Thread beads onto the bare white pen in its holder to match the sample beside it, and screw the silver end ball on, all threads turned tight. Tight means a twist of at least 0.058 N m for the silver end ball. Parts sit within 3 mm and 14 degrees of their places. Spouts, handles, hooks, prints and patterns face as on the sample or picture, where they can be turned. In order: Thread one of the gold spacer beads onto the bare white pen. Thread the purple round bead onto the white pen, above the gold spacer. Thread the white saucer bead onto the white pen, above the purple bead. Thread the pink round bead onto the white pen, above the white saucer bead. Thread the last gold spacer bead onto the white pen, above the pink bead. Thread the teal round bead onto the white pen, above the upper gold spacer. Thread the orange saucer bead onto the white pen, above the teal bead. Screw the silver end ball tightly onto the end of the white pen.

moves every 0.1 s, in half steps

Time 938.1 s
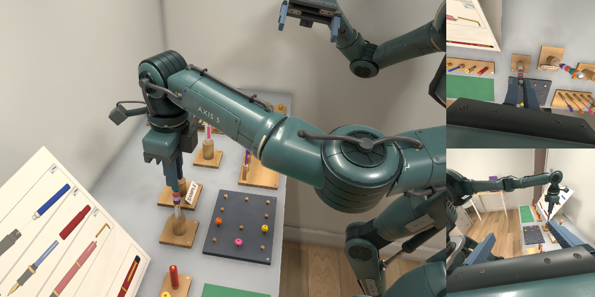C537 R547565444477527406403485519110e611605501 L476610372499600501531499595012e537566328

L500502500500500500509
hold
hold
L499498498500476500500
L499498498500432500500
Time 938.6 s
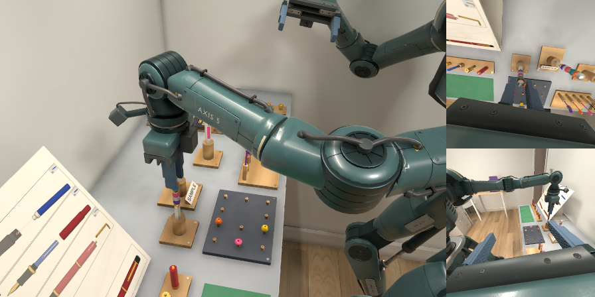C537 R547565444477527406403485519110e611605501 L476610372499600501525499597021e537566328

L500500500500400500500
L501500502500390500500
L500500503500390500500
L498500501500390500500e500500503
L500500500500390500500
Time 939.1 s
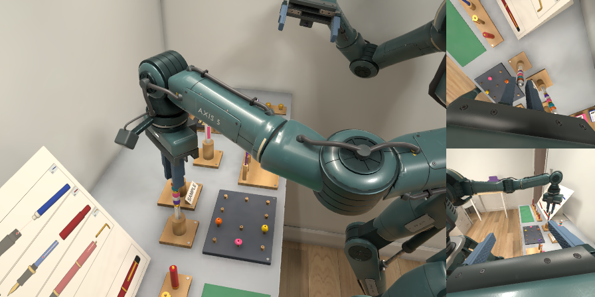C537 R547565444477527406403485519110e611605501 L476610372499600501435499576021e537567329

L500498500500390500500
L500500500502388499500
L500502500500388497500
L500502500499388498500
L500500500500390500500e500502500
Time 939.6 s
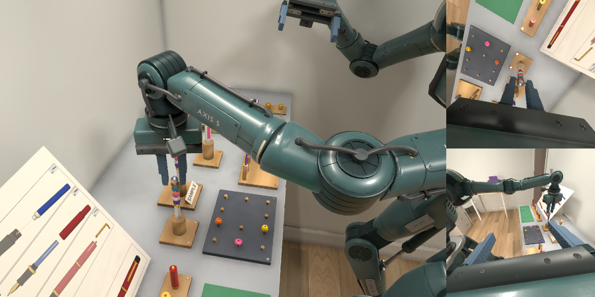C537 R547565444477527406403485519110e611605501 L476610372500600501401500485021e537569330

L500498500500390500500
L499498498500388500500
L500500500500388500500
L500502500500390500500
L501500502502390499500
